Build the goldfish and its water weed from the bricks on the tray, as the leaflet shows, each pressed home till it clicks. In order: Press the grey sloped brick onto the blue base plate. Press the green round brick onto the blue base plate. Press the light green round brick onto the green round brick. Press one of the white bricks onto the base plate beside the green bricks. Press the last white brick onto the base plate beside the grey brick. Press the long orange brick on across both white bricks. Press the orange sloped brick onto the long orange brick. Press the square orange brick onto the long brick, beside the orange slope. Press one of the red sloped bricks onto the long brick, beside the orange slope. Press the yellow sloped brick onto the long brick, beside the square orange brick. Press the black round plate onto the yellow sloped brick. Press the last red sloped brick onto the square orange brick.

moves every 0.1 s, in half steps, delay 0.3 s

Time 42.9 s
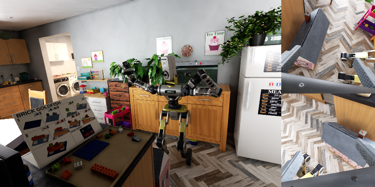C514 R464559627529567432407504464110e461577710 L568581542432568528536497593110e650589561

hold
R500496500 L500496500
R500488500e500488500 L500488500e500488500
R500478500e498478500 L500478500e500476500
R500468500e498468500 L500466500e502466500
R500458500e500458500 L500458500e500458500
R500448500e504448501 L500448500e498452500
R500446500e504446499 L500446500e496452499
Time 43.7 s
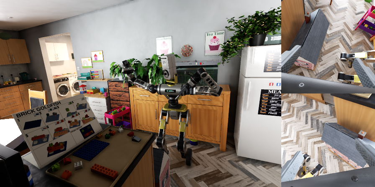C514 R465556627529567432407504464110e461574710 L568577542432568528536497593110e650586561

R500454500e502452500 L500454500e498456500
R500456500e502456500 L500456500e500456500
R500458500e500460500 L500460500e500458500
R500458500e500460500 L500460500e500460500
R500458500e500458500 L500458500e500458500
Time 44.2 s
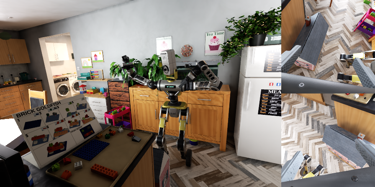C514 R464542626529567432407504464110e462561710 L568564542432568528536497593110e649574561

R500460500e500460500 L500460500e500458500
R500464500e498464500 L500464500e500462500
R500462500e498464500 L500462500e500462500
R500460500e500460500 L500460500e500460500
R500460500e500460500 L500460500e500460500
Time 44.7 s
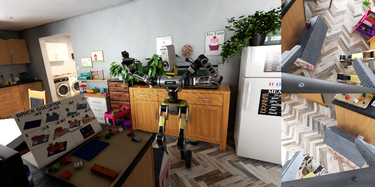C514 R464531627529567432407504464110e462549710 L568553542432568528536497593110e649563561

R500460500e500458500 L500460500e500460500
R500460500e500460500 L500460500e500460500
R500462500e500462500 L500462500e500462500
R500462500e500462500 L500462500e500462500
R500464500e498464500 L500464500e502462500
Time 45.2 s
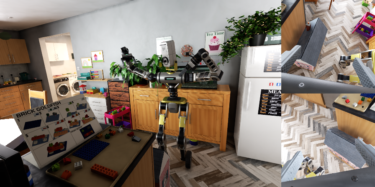C514 R464520627529567432407504464110e462539710 L568542542432568528536497593110e649552561

R500472500e494472501 L500470500e504466501
R500482500e494484501 L500482500e504476501
hold
hold
hold
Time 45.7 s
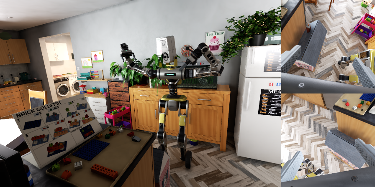C514 R465511627529567432407504464110e461529710 L568533542432568528536497593110e650542561

hold
hold
B500500501
B500500505
B500500514
B500500524
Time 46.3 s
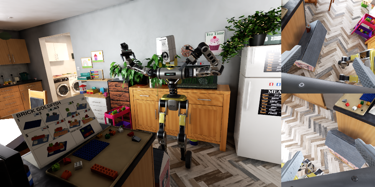C514 R465511627529567432407504464110e461529710 L568533542432568528536497593110e650541561

R500500498 B500500533
B500500541
R500500498 L502500500 B500500549
B500500557
R502498498 B500500563
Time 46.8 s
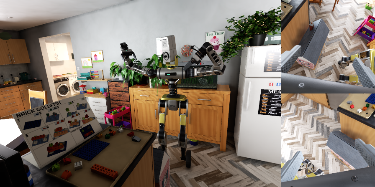C514 R468511617535567434410504457110e458529702 L578533542430568523528497596110e656541566

L502498498 B500500569
B500500574
B500500578
B500500580
L500500502 B500500581
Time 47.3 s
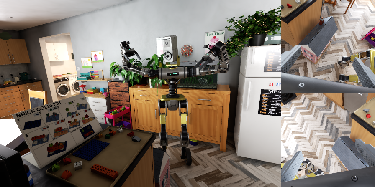C514 R481511593549567444422504437110e452528675 L606533545426568506505497600110e676541586

R500500500 B500500582
B500500582
B500500580
B500500577
L500500500 B500500573
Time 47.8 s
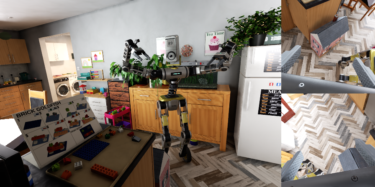C514 R507511568563567461445504417110e454528638 L640533560428567483475497597110e694541619

B500500568
B500500562
B500500555
B500500547
R498500502 L498500498 B500500539
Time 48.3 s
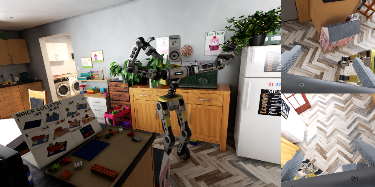C514 R535511552572567480470504405110e466528605 L666533581435567464449497586110e702541654

B500500531
R498500500 B500500522
B500500513
R498500500 L498500500 B502500505
B509500500
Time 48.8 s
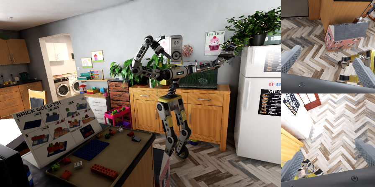C514 R553511548574567491485504401110e477528587 L678533595441567455437497577110e701541675

B520500499
B532500499
B543500500
B552500500
B558500499
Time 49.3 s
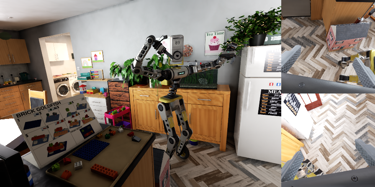C514 R557511543574567492486504401110e481529582 L681532593442568454436497577110e704541674

B563500499
L500500498 B565500499
B565500499
B563500499
B559500500
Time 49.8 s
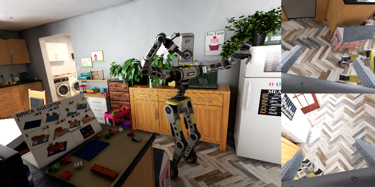C514 R575511519574567492486504401110e498529559 L700533568442568454436497577110e721541652

B553500500
B544500499
B534500499
B522500500
B511500500
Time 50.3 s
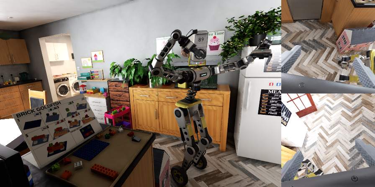C514 R594511493574567492486504401110e518528533 L719533542442568455436497577110e741541625

B504500498
B505500493
B511500486
B518500479
R501502496 B523499473
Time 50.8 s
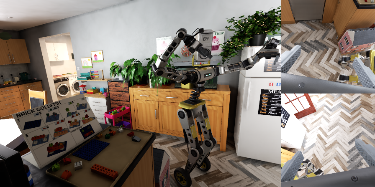C514 R599511487574567492485504401110e524528525 L723533535442568455437497577110e747541616

B528499467
L498500498 B534499461
B539499455
B543498449
B547497444
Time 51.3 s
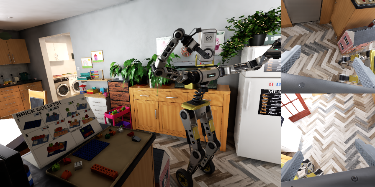C514 R594511481573567484476504403110e524529525 L723533516438568461444497583110e753541597

R496500501 B551497439
R498500500 L498500498 B555497435
B558496431
B561496427
B564495423
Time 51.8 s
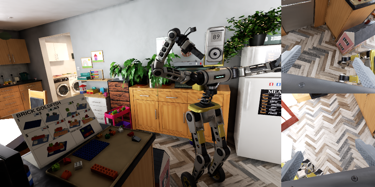C514 R582511468568567470456504410110e523529526 L716533476431568474463497593110e762541551

B566495421
L498500500 B568495419
B570495417
B571494415
B571494415
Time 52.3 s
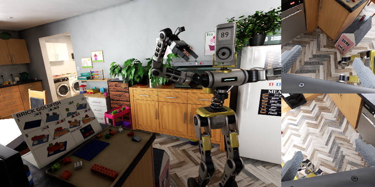C514 R562511454557567452433504426110e522529527 L693533425426568495490497599110e759541485

B571494414
B571495415
B571495415
B570495417
B568495418
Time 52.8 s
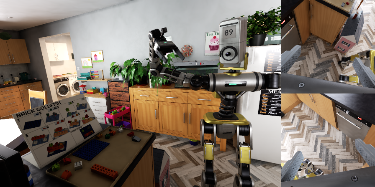C514 R536511447539567436413504451110e521529528 L651533378429567518522497597110e733541415

B566495421
B564495424
B561496427
B558496430
B555497435
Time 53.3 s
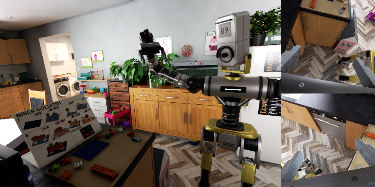C514 R511511448518567428402504480110e521529530 L599533347438568539551497586110e687541357

B551497440
B547498444
L502500500 B542498449
B538498455
B533499461
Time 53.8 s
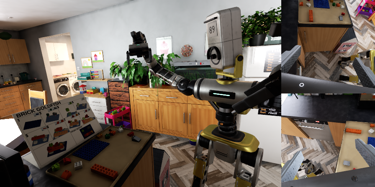C514 R490511454499567426400504504110e521529531 L551533334449568553570497571110e638541322

R500500500 B528499466
B522499473
B517500480
L502498500 B512500486
R502500498 L505500497 B506500492
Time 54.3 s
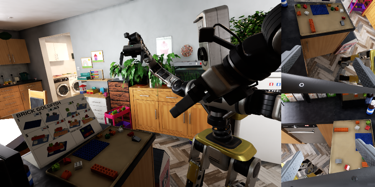C514 R479511460488567427402504520110e521529532 L521533333458568561580497560110e603541306

R500500498
hold
hold
L498500500
hold
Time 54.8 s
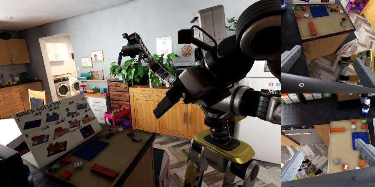C514 R477511462485567427403504523110e521529533 L514533333460568562582497557110e592541303

hold
hold
R500500498502504500500
R500500498502508498500
R501504496504514499500
R501512494507520497500
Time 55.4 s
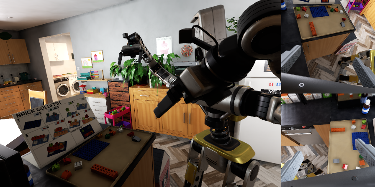C514 R477511462485567427403504523110e521528533 L515533333460568562582497557110e593541303

R502524492509528498500
R502534490511532496460
R502548490511534494460
R501558488511536494460
R501566488511536494474
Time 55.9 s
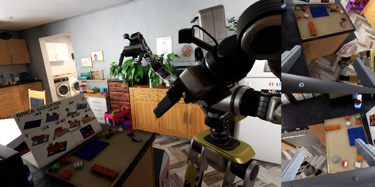C514 R477514460475571434408504538110e524527533 L514533333460568562582497557110e593541303

R502572490512534492500
R502574490510534492500
R502574490508534492500
R502574490508536490500
R502574490508536490500
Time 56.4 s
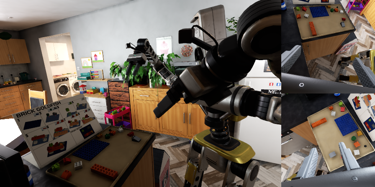C514 R477530457461579453425503566045e528527535 L514533333460568562582497557110e593541303

R502574490506534489500
R502574490506534489500
R500574490506534489500
R501574488505534489500
R503574488503536488500
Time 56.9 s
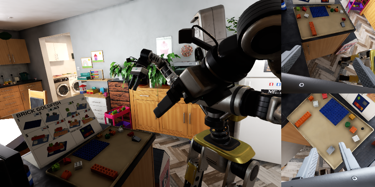C514 R478550455456586473451502587045e532520533 L514533333460568562582497557110e593541303

R503574488503536488500
R503574488503534488500e459460446
R502574490501534488500e443482453
R500574490501534488500e434496457
R500574490499536487500e427508458
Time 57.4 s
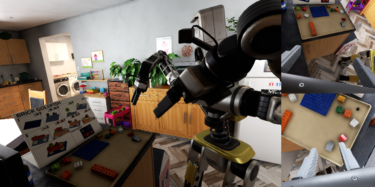C514 R478570452459591492482501598045e528506522 L514533333460568562582497557110e593541303

R501574488499536487500e434508455
R502572490499534487500e436516457
R502568490499532487500e438526466
R502562492496532489500
R501552494496526491500
